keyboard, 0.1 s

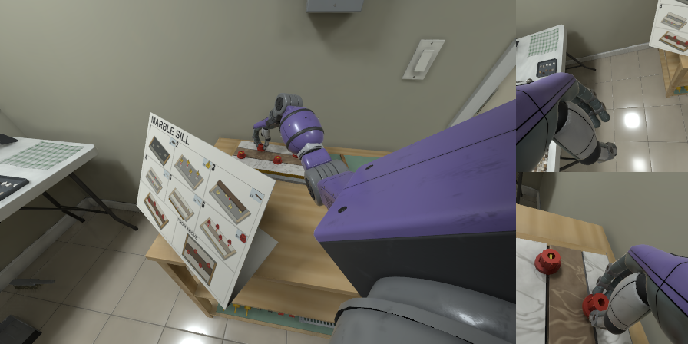R 16 407 635, 0 100 0, -68 0 73, 17, tips 15 30 124, 24 63 125, 6 63 125, -10 40 64. L -538 24 1, 14 91 -40, 30 -42 -86, 30, tips 15 -24 125, 23 -69 125, 6 -69 125, -10 -40 66. Base. Head -49 41. Camera 459, 0 66 75, 100 0 0

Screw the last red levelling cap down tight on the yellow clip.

R> e10 x15 ring 0 0 -1 L> x1
